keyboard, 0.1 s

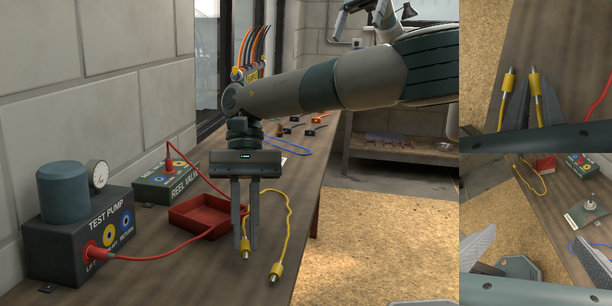R 386 49 1372, -34 68 -65, -64 33 69, 128. L 31 385 668, 0 87 -50, -100 0 0, 17. Camera 438, 0 31 95, 100 -1 0

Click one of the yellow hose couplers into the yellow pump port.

L> r5 x17
